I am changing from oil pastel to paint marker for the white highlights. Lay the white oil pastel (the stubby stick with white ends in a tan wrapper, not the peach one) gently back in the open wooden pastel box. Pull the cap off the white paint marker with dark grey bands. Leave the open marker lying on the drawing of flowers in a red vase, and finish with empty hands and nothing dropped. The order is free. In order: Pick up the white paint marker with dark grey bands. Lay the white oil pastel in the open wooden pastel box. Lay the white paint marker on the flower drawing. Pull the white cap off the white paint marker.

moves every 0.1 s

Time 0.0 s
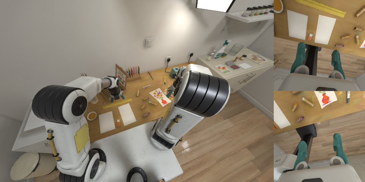C553 R566633345500600500594500533072e536542284 L465649344500600500594500533072e454551282

R499499499 L499499499
R499501498 L499501498
R500507498e500508500 L500507498e500508500
R500514499e500517499 L500515499e500516499
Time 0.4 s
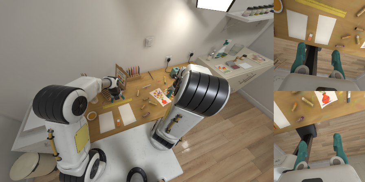C553 R566634345500600499594500533072e537541284 L465650344500600500594500533072e455550282

R499521499e500522500 L499522499e500522500
R499525499e501522502 L499526499e500523502
R500525498e501522502 L499525498e500523502
R499523499e500522501 L500522499e500522500
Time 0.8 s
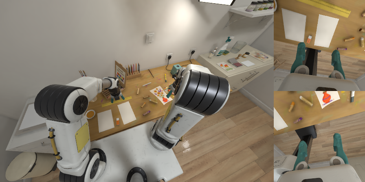C553 R566635345500600499594500533072e537541285 L465651344500600500594500533072e455550283

R499520498e500521499 L500520499e500521499
R499520498e500521499 L500520499e500521500
R500519499e500521499 L499519498e500520499
R500520499e500521500 L499520498e500521499
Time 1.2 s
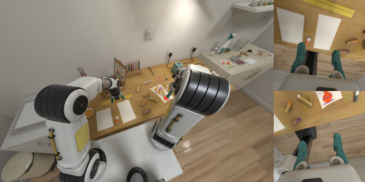C553 R566635345500600500594500533072e537542285 L465651344500600500594500533072e455551283

R500519499e499521499 L500519499e500521499
R499514499e498521497 L500514499e500519497
R499507499e498513497 L499507499e499512497
R499501498
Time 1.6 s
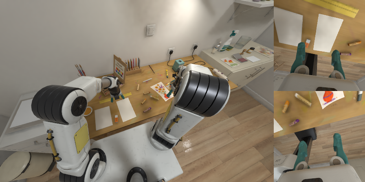C553 R566633345500600500594500533072e536542284 L465649344500600500594500533072e454550282

hold
hold
hold
R504503502501500500466 L504501500501504500460
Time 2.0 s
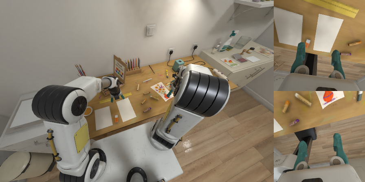C553 R566633345500600500594500533072e536542284 L465649344500600500595500532072e454551282

R510508506502500501500 L510503502502509499460
R519515512504500501500 L516505505503514499460
R528521518506500501500 L519506507504517499500
R534526522507501502500 L521506507504518499473
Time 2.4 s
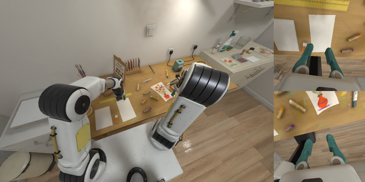C553 R575641352498600505594500533038e542543292 L472652347501600504599498511032e456552284

R536528524508501502500 L522506507504519499500
R537529525508500502500 L522506507504519499500
R538529525508500502500 L521506507504519499500
R538529525509501501500 L520506506504518499500
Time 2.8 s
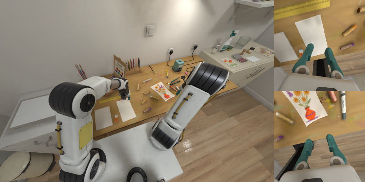C553 R591654363493599515594501533038e556551305 L481655350504600508599497483031e457554287

R539529525509501501500 L521506506504519498500
R538528525508501502500 L521506507504519498500
R537528525508501502500 L521506507504519499500
R535527524508501501500 L520506507504518499500
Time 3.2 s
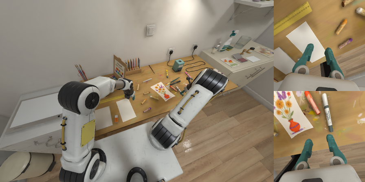C553 R607667374490596525595501532038e571565313 L491658354509599512590497456031e458558291

R532524521508500501500 L521505506505519498500
R523517515506500501500 L521506506505519498500
R514509509504501500500 L521506506504518499500
R506503504503501499500 L520506507504518499500
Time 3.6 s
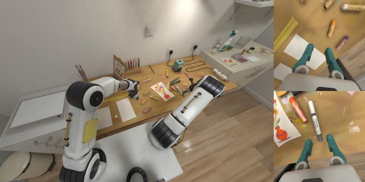C553 R615674380489594532595500532038e579577316 L500660357514598514575499433031e459561295

R502500501 L520506507504519499500
L521505506504519499500
L522505506504519498500
L521506506504519498500
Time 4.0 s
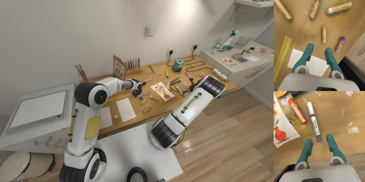C553 R616674380490594533595500531038e580577316 L509663360520597515553502415031e461567300

L521506507504518499500
L521506507504518499500
L521506506505519498500
L521506506505519498500
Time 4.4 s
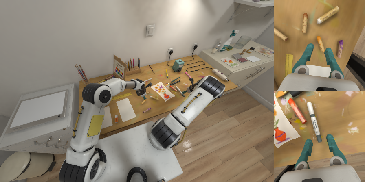C553 R616674380490594533595500531038e579577315 L518666363525596514528507404031e462574304

L520505506504518499500
L521506506504519499500
L521506506504519499500
L521506506504519499500
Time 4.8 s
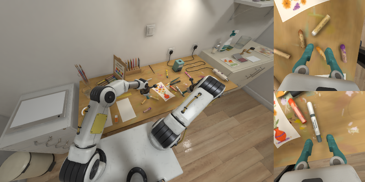C553 R616674380490594533595500531038e579577315 L527669367530595511500512401031e464582308

L521505506504519498500
L521506505504519498500
L520506505504518499500
L516504505504514499500
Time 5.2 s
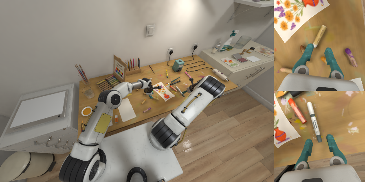C553 R616674380490594533595500531038e579577315 L536672369534594507474517405031e469593311

L513503503503511499500
L506502501502506499500
L502500499
hold
hold
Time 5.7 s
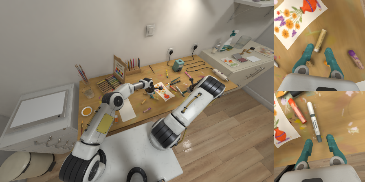C553 R616674380490594533595500531038e579577315 L539673370535593507467519408031e471598311

hold
hold
R499498498 L499498498
R499497498
L499498498
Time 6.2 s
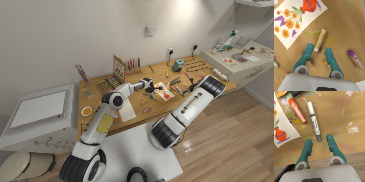C553 R616673380490594533595500531038e579577315 L539673370535593507467519408031e471597311

hold
hold
R498503500 L501503498
R496508502500499500500 L503508498
R495515504 L505515499
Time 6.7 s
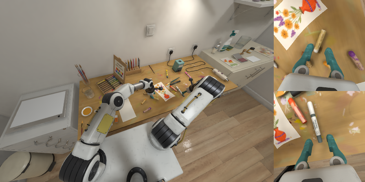C553 R615675380489594533595500532038e580578316 L540674370535593507467519408031e472599311

R494520505500499500500 L507519499
R494518505500499500500 L507518499
R496513504 L505513499
R498509502 L503510499
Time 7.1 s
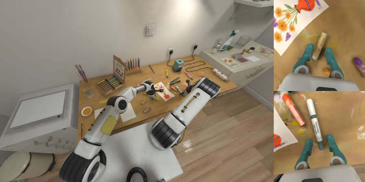C553 R613683383489594532594500533038e580584318 L542682370535593507467519407031e475606310

R498507501 L502507499
R498503501 L501504499
R499500500
L499499498
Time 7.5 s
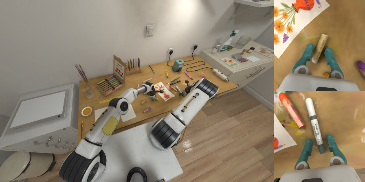C553 R613685384489594532594500533038e581585319 L543684370535593507467519408031e477609310

R500499498500500500462 L499499498500500500482
hold
R499499499
hold
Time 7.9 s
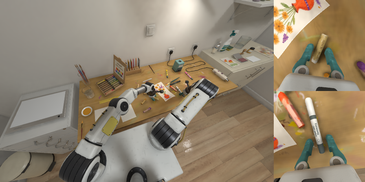C553 R613685383489594532594500533026e581586319 L543684370535593507467519408031e477609310

R499498499
hold
hold
L499499498500500500496
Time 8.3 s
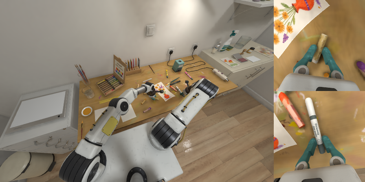C553 R613685384489594532594500533014e581586320 L543684370535593507467519408015e477609310

hold
hold
hold
hold
R500492499 L499493499
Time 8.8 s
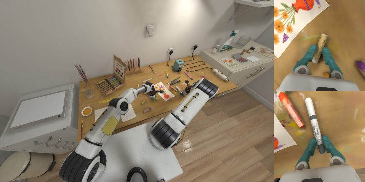C553 R613685384489594532594500533014e581586319 L543684370535593507467519408015e477609310

R499485499501499500500 L499485499
R495474498501498500500 L495473499500499500500
R489467498500496500500 L488466501500497500500
R474473498500491500500 L471473506500493500500
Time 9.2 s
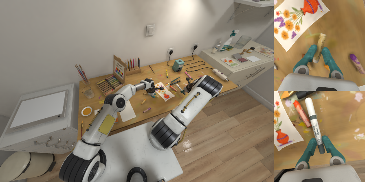C553 R611676383488594533593499536014e578578317 L541675371535593507469519407014e473600311

R459486498500485500500 L455487509499489500500
R451494498499481500500 L446496512499487499500
R450497498499480500500 L445498513499486499500
R450498498500481501500 L445499512499486500500
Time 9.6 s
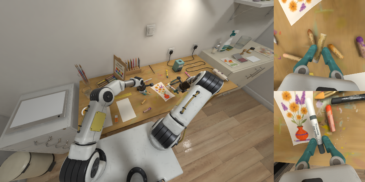C553 R593673383481594528582499558014e574571316 L521672376534593513486518403014e460590312

R450499497500481501500 L445499511499487501500
R450499497500481500500 L445499512499486500500
R450498497500481500500 L445499513499486500500
R451498497500481501500 L446499512498487500500
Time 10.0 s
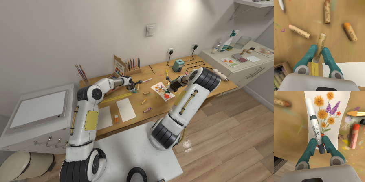C553 R569672382473594521560500580014e569568317 L495672382530593519508517402014e449585311

R451499497500481500500 L446499511498487500500
R451499497500481500500 L446499512499486500500
R451498497500481500500 L445499512499486500500
R451498497500482501500 L447499512499486500500
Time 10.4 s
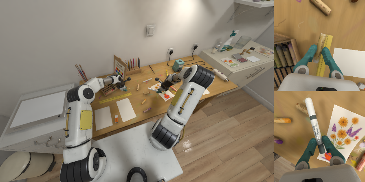C553 R549672381469594512536500593014e564566320 L472672388527594522528514405014e439584310

R452499497500482500500 L447499511499486500500
R452498497500481500500 L446499511500487500500
R452498497500481500500 L446499512500487500500
R454498497500482500500 L446499512499486500500
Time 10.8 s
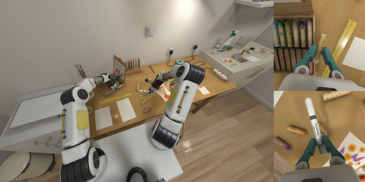C553 R531672380467594504512500599014e557566324 L453672392523594526544514411014e432587309

R457499497500484500500 L446499512499486500500
R468499497500488501500 L450499511499487500500
R480499498500492501500 L455500509500488500500
R491498499 L467499506500492501500
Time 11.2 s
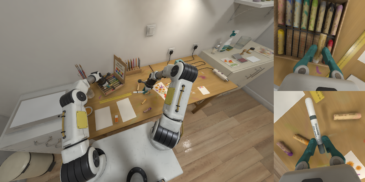C553 R517672380466594498493500600014e552568327 L430672398518594528562512422014e427593310

L480499503500495501500
L491499501
hold
hold
L500499498
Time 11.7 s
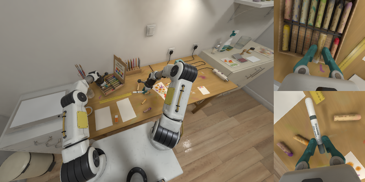C553 R517672380466594498493500600014e552568328 L426672399516594529564512424013e426595310

hold
hold
L500504498
L499510497
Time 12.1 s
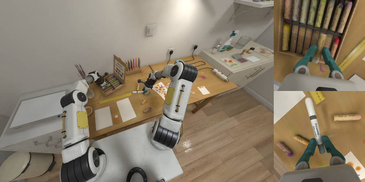C553 R517672380466594498493500600014e552568328 L426673398516594529564512424013e426596310

L499514497
L499515497
L500514497
L500511498
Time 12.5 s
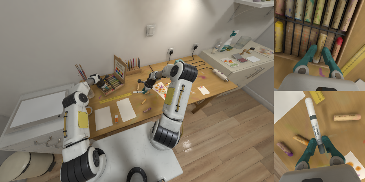C553 R517672380466594498493500600014e552568328 L426679398516594529564512424013e426599310

L500508498
L500507498
hold
hold
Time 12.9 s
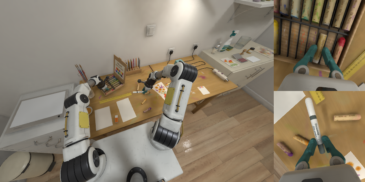C553 R517672380466594498493500600014e552568328 L426683398516594529564512424013e426601311

hold
L500499499500500500512
hold
hold
hold
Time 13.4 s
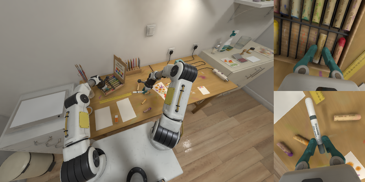C553 R517672380466594498493500600014e552568328 L426683398516594529564512424017e426601311

hold
hold
L500498498
L500493498
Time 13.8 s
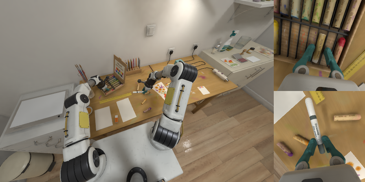C553 R517672380466594498493500600014e552568328 L426682398516594529564512424026e426601311

L500486499500500500513
L502475498
L508468496500502499500
L524471492499507499500
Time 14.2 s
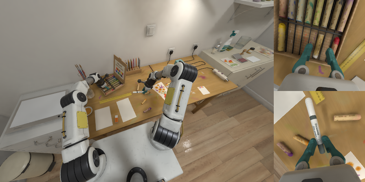C553 R517672380466594498493500600014e552568327 L427675397516594529564512424037e426594309

L540480487498511498500
L550488484498513498500
L551491484498514498500
L552492484497514498500
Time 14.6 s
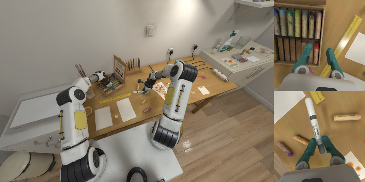C553 R517672380466594498493500600014e552568328 L446667392523595523549509413039e429585308

L552493484497514498500
L552493483498514498500
L552492483498515498500
L550493483497514498500
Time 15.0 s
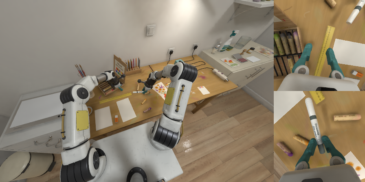C553 R517672380466594498493500600014e552568328 L468665385529595514530505405039e436582308

L550493484497514498500
L546493485498513498500
L541493486498511498500
L530495489499508498500
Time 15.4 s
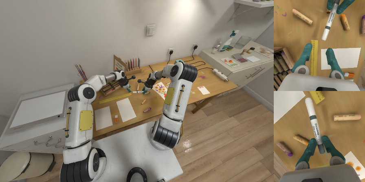C553 R516672380466594498493500600014e552568328 L486662380533594506514501401039e443582309

L519497493499505499500
L508498496
L502499498500501499500
hold
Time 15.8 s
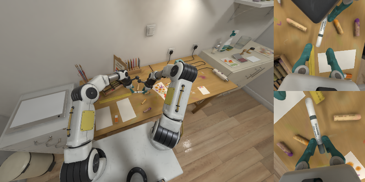C553 R516672380466594498493500600014e552568328 L493662378534594503507500400039e445582310

hold
L500503499
L502507499
L504513500
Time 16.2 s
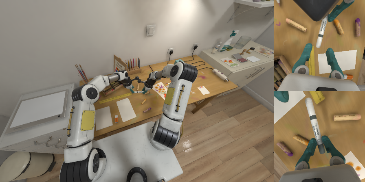C553 R516672380466594498493500600014e552568328 L493663378534594503507500400039e445583310

L506516500
L505516499
L504512499
L503509499
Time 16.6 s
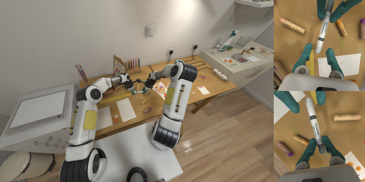C553 R516672380466594498493500600014e552568328 L495669378534594502507500400039e447588312

L503506499
L501503499
hold
hold
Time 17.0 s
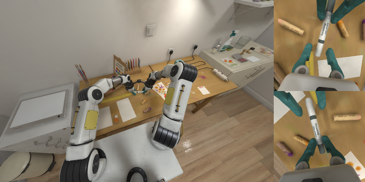C553 R516672380466594498493500600014e552568328 L497672378534594503507500400039e447589313

L499499499500500500462
hold
hold
hold
hold
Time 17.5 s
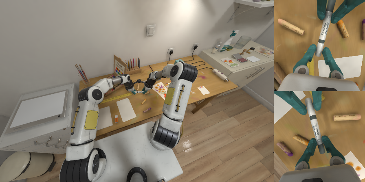C553 R516672380466594498493500600014e552568328 L496672378534594502507500400015e447589313

hold
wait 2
R500499499 L497499499
R501499499 L495499499
R503499499 L492499498
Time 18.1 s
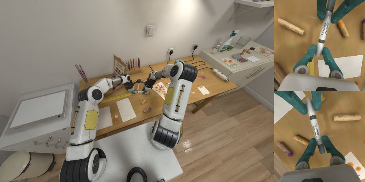C553 R516672380465594498493500600014e552568328 L496672378535594502507500400014e447589313

R505499499 L488499498
R504498499 L488498497
R504499499 L487499498
R504499499 L487499498
